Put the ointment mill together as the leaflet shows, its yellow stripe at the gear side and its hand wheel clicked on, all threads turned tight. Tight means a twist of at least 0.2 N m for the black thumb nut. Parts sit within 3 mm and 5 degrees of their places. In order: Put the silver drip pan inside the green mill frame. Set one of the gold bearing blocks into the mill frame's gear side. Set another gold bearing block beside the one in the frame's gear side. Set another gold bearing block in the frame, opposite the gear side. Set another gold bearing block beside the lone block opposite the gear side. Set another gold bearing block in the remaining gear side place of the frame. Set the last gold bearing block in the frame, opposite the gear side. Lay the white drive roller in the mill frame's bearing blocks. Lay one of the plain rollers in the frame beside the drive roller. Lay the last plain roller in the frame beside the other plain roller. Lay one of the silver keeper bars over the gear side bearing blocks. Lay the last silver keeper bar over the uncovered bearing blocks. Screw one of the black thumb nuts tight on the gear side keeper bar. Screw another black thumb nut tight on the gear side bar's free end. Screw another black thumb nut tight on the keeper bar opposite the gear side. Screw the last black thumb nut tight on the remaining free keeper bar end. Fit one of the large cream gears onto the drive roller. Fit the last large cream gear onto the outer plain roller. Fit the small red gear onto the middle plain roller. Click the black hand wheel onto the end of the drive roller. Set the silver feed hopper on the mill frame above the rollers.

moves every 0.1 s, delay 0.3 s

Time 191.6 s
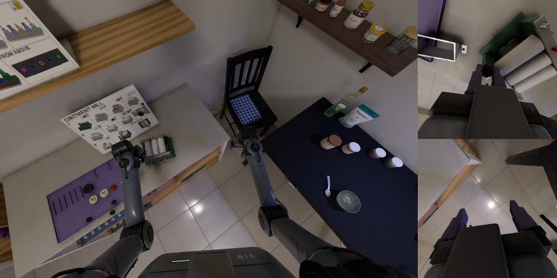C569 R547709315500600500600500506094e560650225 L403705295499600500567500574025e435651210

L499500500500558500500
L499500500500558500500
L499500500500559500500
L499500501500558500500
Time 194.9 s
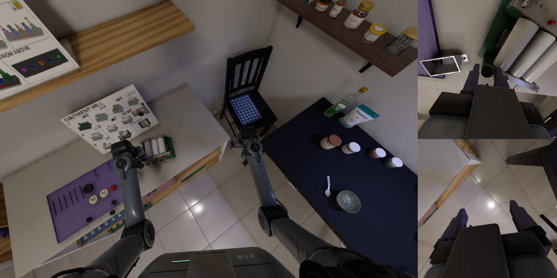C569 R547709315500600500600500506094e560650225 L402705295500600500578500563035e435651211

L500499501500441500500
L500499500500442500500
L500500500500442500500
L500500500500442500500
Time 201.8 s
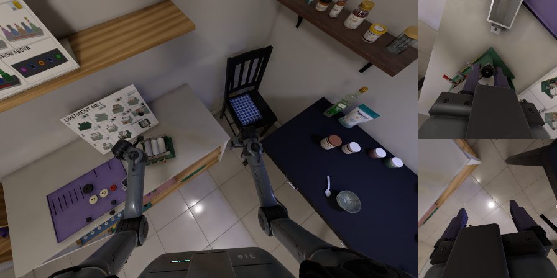C569 R547709315500600500600500506094e560650225 L402705295500600500410500544035e429650216

hold
L500500500500500500492
hold
L500500500500504500500
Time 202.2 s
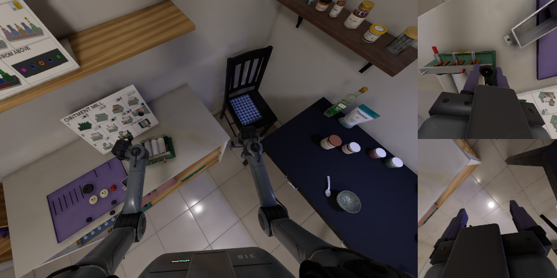C569 R547709315500600500600500506094e560650225 L402705295500600500400500493028e427649219

L500500500500525500500
L500500500500547500492
L500500500500557500500
L500500500499559500500
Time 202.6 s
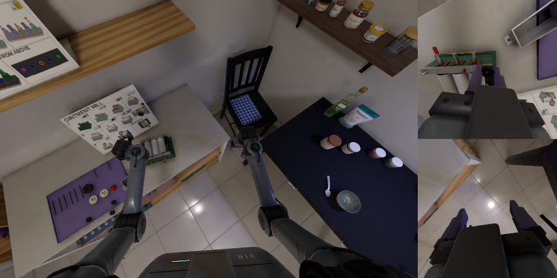C569 R547709315500600500600500506094e560650225 L402705295500600500400500495025e427649219

L500500500499558500500
L500500500500558500500
L499500500500559500500
L499500500500559500500
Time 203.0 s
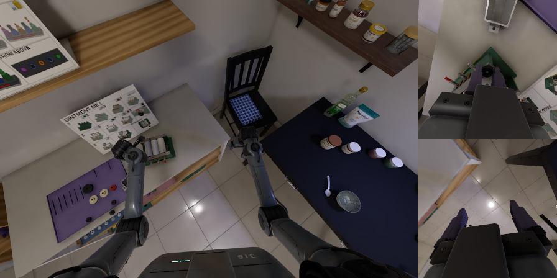C569 R547709315500600500600500506094e560650225 L402705295500600500427500568025e430650215

L499500500500558500500
L500500501500558500500
L500500501500558500500
L499500501500558500500
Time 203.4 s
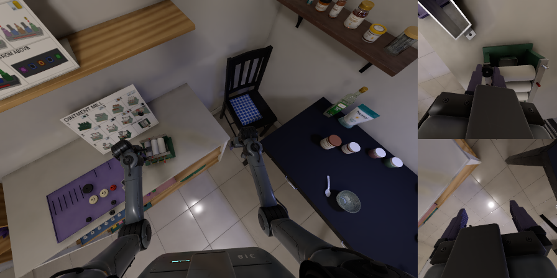C569 R547709314500600500600500506094e560650225 L402705295500600500507500600025e433651212

L499500501500558500500
L500500501500558500500
L500500501500558500500
L500500501500559500500
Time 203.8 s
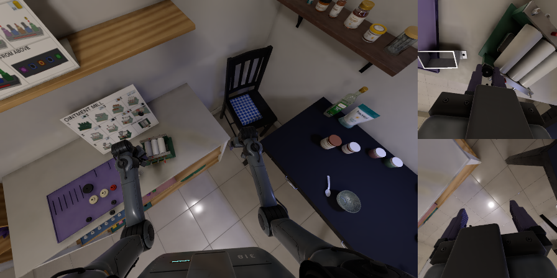C569 R547709314500600500600500506094e560650225 L402705295500600500582500558025e435651211

L500500501500559500500
L500500501500558500500
L500500501500558500500
L500500501500558500500
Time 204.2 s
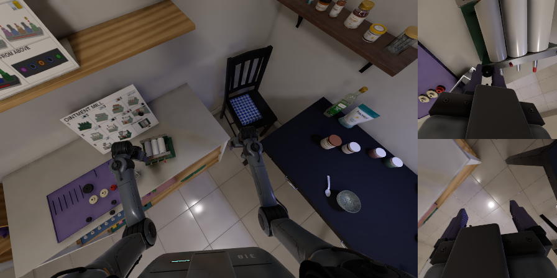C569 R547709314500600500600500506094e560650225 L402705295500600501596500473025e437651212

L500500501500558500500
L500500501500558500500
L500500500500559500500
L500500500500555500510
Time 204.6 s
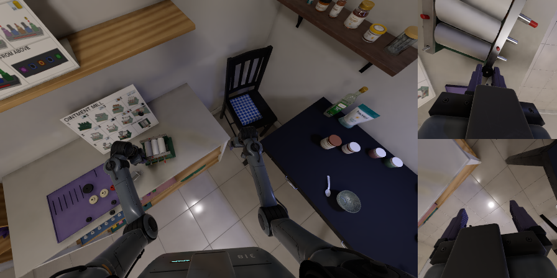C569 R547709315500600500600500506094e560650225 L402705295500600501540501408025e437650216

L500500500500534500500
hold
L500500500500501500500
hold
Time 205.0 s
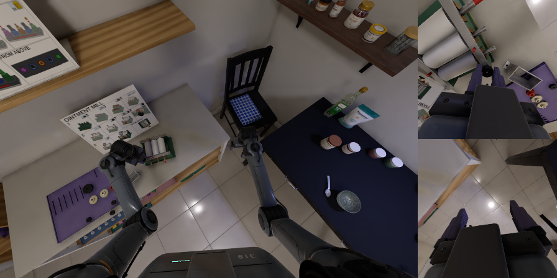C569 R547709315500600500600500506094e560650225 L402705295501600500455500410025e437649221

L500500501
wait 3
L500500500500475500500
L500500500500450500500
L500501499500442500500
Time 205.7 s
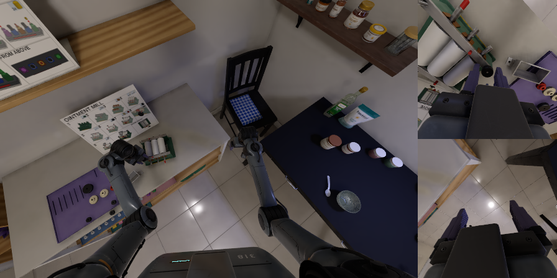C569 R547709315500600500600500506094e560650225 L402706295501600500447500415035e436649222

L500500500500442500500
L500500500500442500500
L500500500500442500500
L500500499500442500500
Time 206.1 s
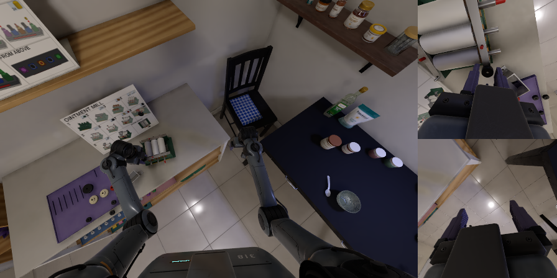C569 R547709314500600500600500506094e560650225 L402706295501600500503500400035e437650218

L500500500500442501500
L500500500500442500500
L499500500500442500500
L500500500500442500500
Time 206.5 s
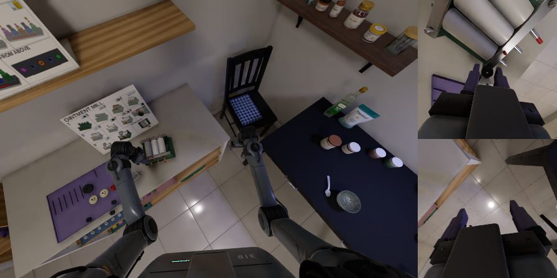C569 R547709315500600500600500506094e560650225 L402705295500600501580500440035e438651214

L500500500500442500500
L500500500500442500500
L500500500500442500500
L500500500500442500500
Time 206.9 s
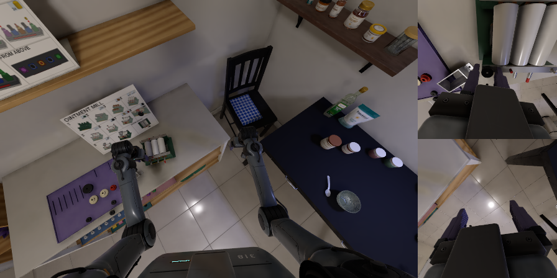C569 R547709315500600500600500506094e560650225 L402706295500600501597500524035e436651211

L500500500500442500500
L500500500500441500500
L500500500500442500500
L500500500500442500500
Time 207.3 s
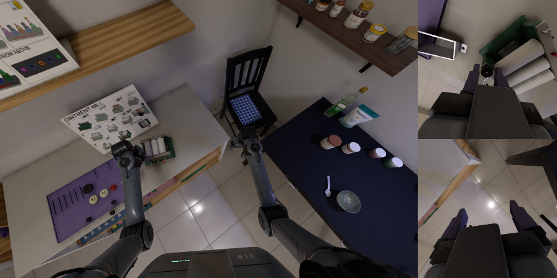C569 R547709315500600500600500506094e560650225 L402706295500600500543500590035e434651211

L500500500500442500500
L499500500500442500500
L500500500499441500500
L501499500500442500500
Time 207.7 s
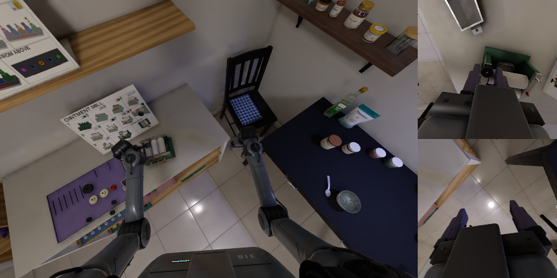C569 R547709315500600500600500506094e560650225 L402706295500600500457500590035e431650214

L500500500500446500492e496498508
L500500500500466500500
L500500500
hold
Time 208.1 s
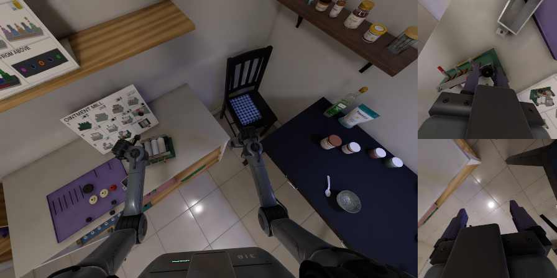C569 R547709315500600500600500506094e560650225 L402705295500600500403500523035e428649218

L500500500500500500492
hold
L500500500500504500500
L500500500500525500500
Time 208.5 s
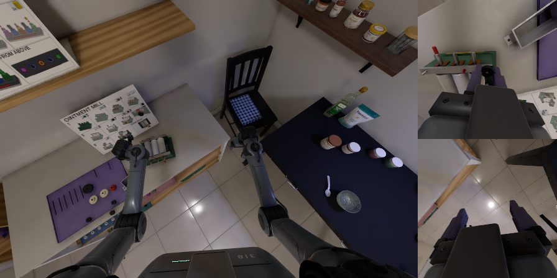C569 R547709315500600500600500506094e560650225 L402706295500600500400500493027e428649219

L500500500500547500492
L500500500500557500500
L500500500500559500500
L500500500500559500500
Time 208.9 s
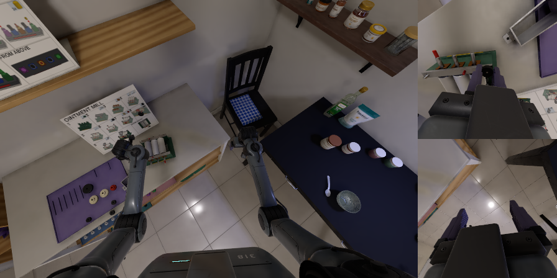C569 R547709315500600500600500506094e560650225 L402706295500600500400500509025e428649218

L499500500500558500500
L499500500500558500500
L499500500500558500500
L499500500500558500500
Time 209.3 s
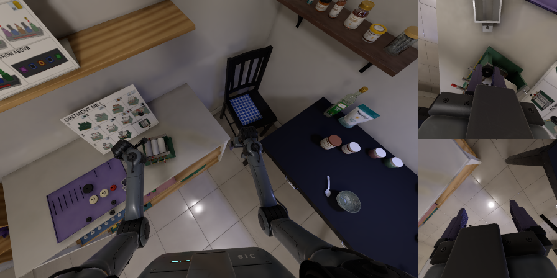C569 R547709314500600500600500506094e560650225 L402706295500600500443500582024e431650214

L499500500500559500500
L499500501500558500500
L499500501500558501500
L499500501500558501500
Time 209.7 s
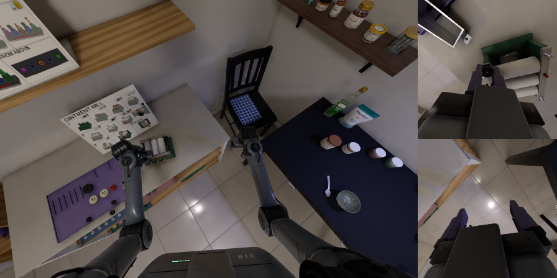C569 R547709315500600500600500506094e560650225 L402706295500600500528500596024e434651211

L499500501500558500500
L500500501500558500500
L500500501500559500500
L500500501500559500500
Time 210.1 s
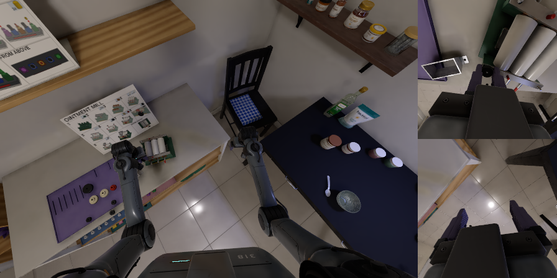C569 R547709314500600500600500506094e560650225 L402706295500600500592500539024e436651211

L500500501500558500500
L500500501500558500500
L500500501500558500500
L500501501501558500500
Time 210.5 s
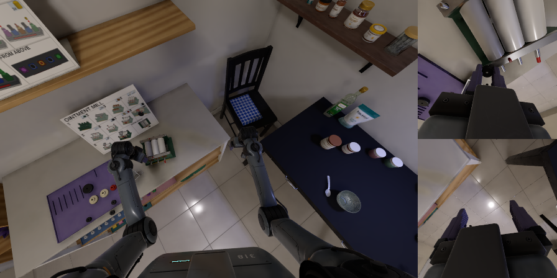C569 R547709315500600500600500506094e560650225 L402706295500600500588500452024e437651213

L500501501501558500500
L500501500500558500500
L500501500500554500510
L500501500500534500500
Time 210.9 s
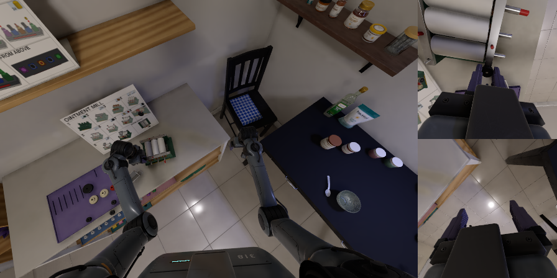C569 R547709315500600500600500506094e560650225 L402706295500600500518500402024e437650218

L500500500500512500500
hold
hold
hold
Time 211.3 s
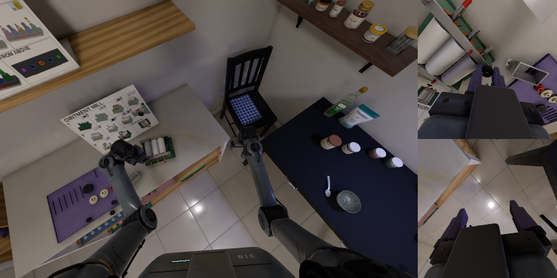C569 R547709315500600500600500506094e560650225 L402706295500600500448500415024e436649222

L500500500500475500500
L500500500500450500500
L501501500500442500500
L501501500500442500500
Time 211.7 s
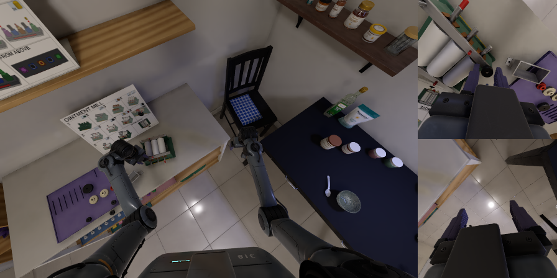C569 R547709315500600500600500506094e560650225 L402706295500600500451500413034e436649223

L500500500500442501500
L500500500500442501500
L500500500500442500500
L499499501501442500500
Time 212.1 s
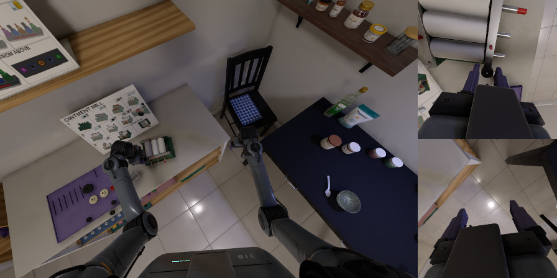C569 R547709315500600500600500506094e560650225 L402706295501600500536500407034e437650217

L499500500500442500500
L500500499500442500500
L500500500500442500500
L500500500500441500500
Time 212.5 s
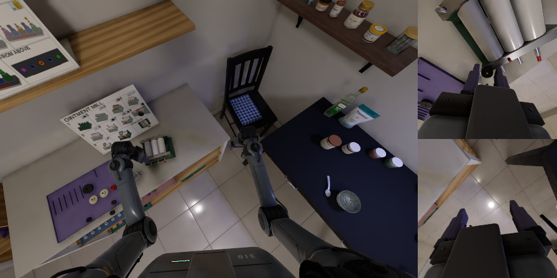C569 R547709315500600500600500506094e560650225 L402706296500600501595500469034e437651213

L500500500500441500500
L500500500500442500500
L500500500499442500500
L500500500499442500500
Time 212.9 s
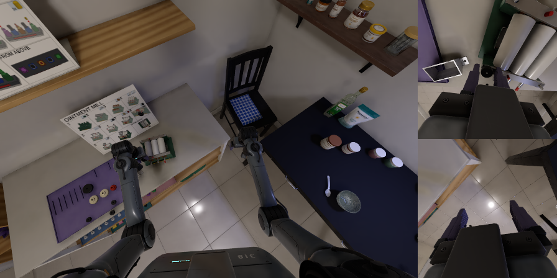C569 R547709315500600500600500506094e560650225 L402706295500600501584500554034e436651211

L500500500500442500500
L500500500500442501500
L500500500500442501500
L499500501500442500500
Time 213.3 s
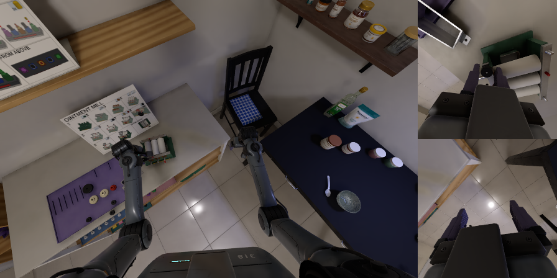C569 R547709315500600500600500506094e560650225 L402706295500600500511500599034e433651212

L500500500500442500500
L500500500500442500500
L500500500500442500500
L500500500500445500492
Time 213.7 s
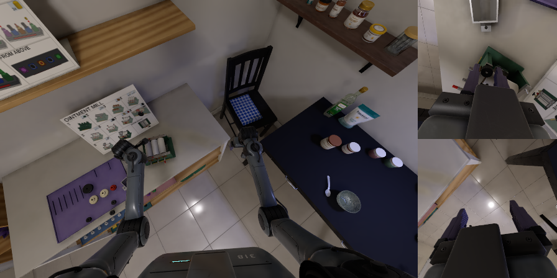C569 R547709315500600500600500506094e560650225 L402706295500600500430500571034e431650215

L500500500500466500500
Le500500499
hold
hold
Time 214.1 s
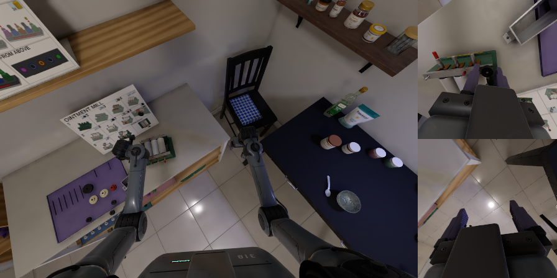C569 R547709315500600500600500506094e560650225 L402706296500600500400500497034e428649220

L500500500500500500492
L500500500
hold
L500500500500504500500
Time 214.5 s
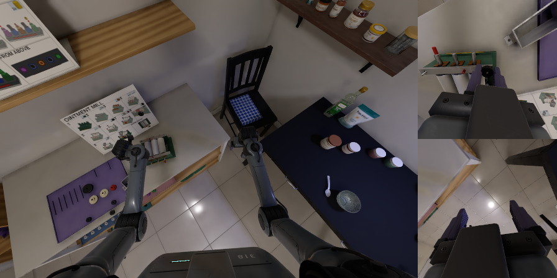C569 R547709315500600500600500506094e560650225 L402706295500600500400500493025e428649219

L500500500500525500492
L500500500500547500500
L500500500500556500500
L500500500500558500500
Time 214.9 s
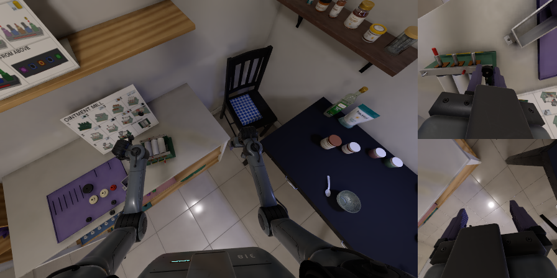C569 R547709315500600500600500506094e560650225 L402706295500600500400500501025e428649219

L500500500500559500500
L500500500500559500500
L500500500500558500500
L500500500500558500500
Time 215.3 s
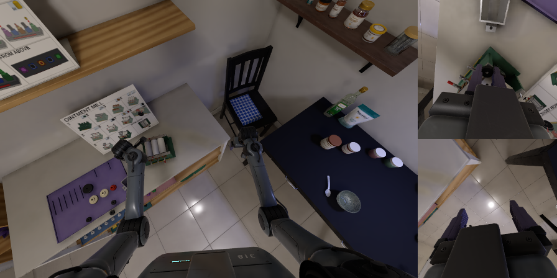C569 R547709315500600500600500506094e560650225 L402706295500600500434500575025e431650215

L500500501500559500500
L500500501500558500500
L500500501500558500500
L500500501500558500500
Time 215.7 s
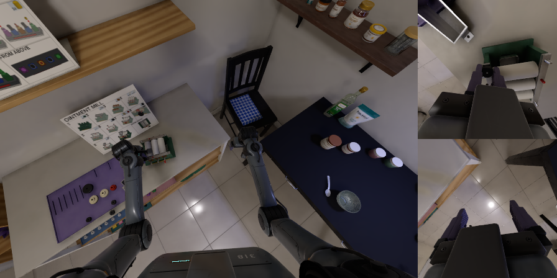C569 R547709314500600500600500506094e560650225 L402706295500600500517500598025e433651212

L500500501500558500500
L500500501500558500500
L500500501500558500500
L500500501500558500500
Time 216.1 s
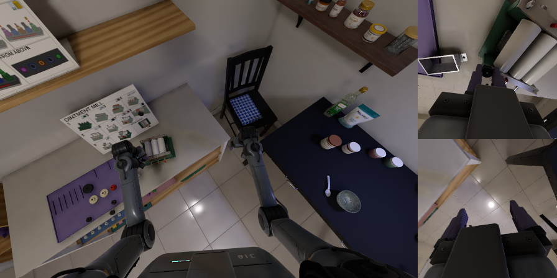C569 R547709314500600500600500506094e560650225 L402706295500600500587500549025e436651211

L500500501500559500500
L500500501500559500500
L500500501500558500500
L500500501500559500500
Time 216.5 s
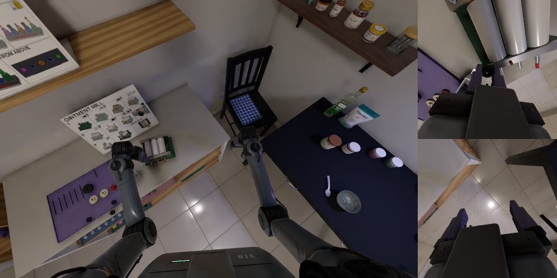C569 R547709315500600500600500506094e560650225 L402706295500600500593500463025e437651212

L500500500500560500500
L499500500500560500500
L500500501500560500500
L500500501500556500500
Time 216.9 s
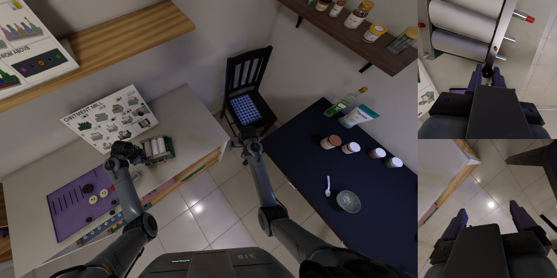C569 R547709314500600500600500506094e560650225 L403706295500600500531500405025e437650216

L500500501501535500500
L500500501501514500500
hold
hold
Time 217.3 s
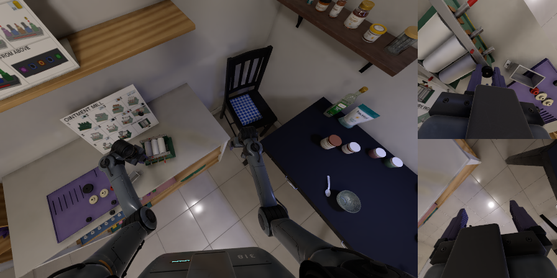C569 R547709315500600500600500506094e560650225 L402706295500600500452500412025e436649222

L500500501500509500500
L500500501500516500500e500500501
L500500501500513500500
hold
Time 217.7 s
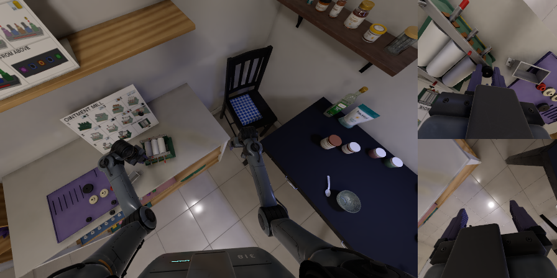C569 R547709314500600500600500506094e560650225 L402706295500600500446500416025e436649222

hold
L500500500500500499514
hold
hold
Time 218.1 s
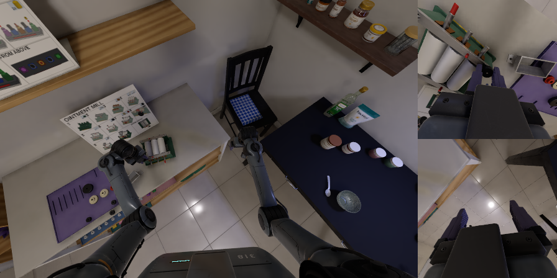C569 R547709314500600500600500506094e560650225 L402706295500600500434500424025e435649222

hold
hold
hold
hold
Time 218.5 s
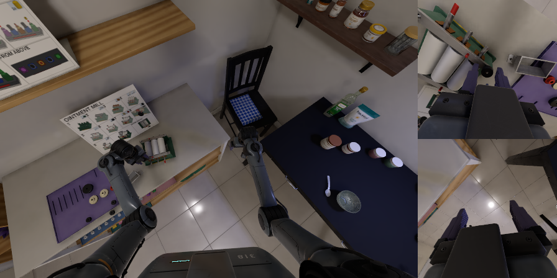C569 R547709315500600500600500506094e560650225 L402706295501600500434500424039e436649223

L500492500
L499485500500499501500e515498504
L497483496500493501500e517500499
L492485488500485500504e517500496
L486490479500473500500
L481496473500463500500
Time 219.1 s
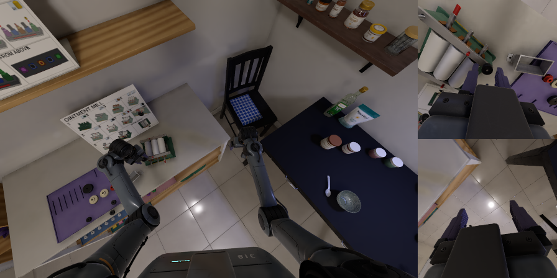C569 R547709315500600500600500506094e560650225 L402703296500600500435500424039e439648224

L477500468500457500500
L474501466499453500500
L474504466499452500500
L475508466500452501500
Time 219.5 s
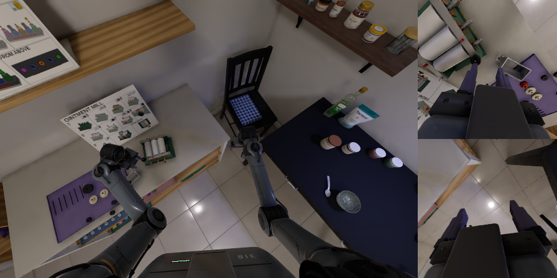C569 R547709315500600500600500506094e560650225 L397698287501600501468501405043e445649220

L475511465500452501500
L474512465500451500500
L474512466500451500500
L475512466500452500500
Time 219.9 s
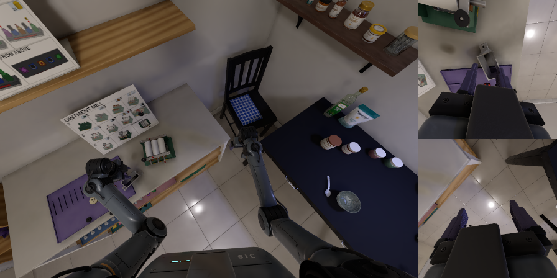C569 R547709315500600500600500506094e560650225 L385700272500600500539500408043e446651211

L475513465499452500500
L475513465499452500500
L475512466500453501500
L477512468500455501500
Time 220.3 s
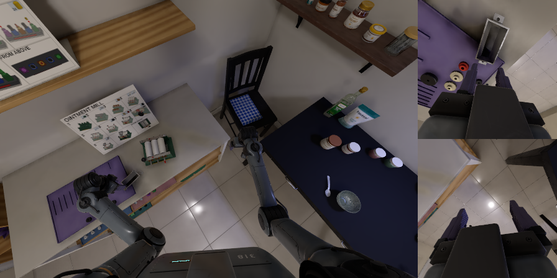C569 R547709315500600500600500506094e560650225 L374706257500600501591500459043e445651204

L481512473499463500500
L485511479499472500500
L491512488500484500500
L496513495500493500500
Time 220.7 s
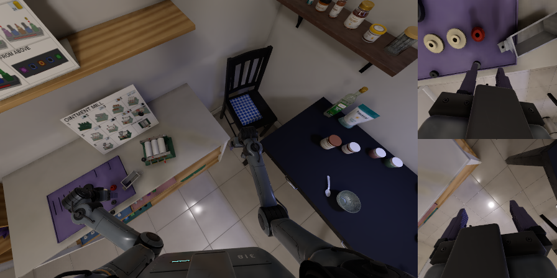C569 R547709315500600500600500506094e560650225 L363711242500600500595500530043e443652200

L499508500
hold
hold
L501500500
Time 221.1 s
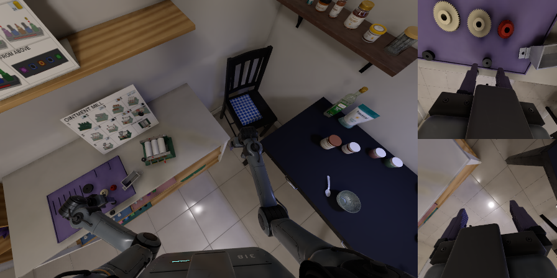C569 R547709315500600500600500506094e560650225 L359717236501600500583499556043e441652200

hold
hold
hold
hold
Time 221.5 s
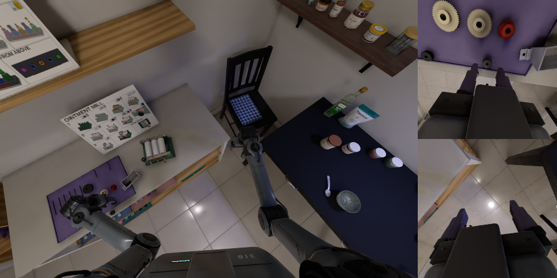C569 R547709315500600500600500506094e560650225 L359717236500600500583500556043e441652200

L501501500
hold
L500500500
hold
L499503500
L500510500
L500515499500500501500
L500517499
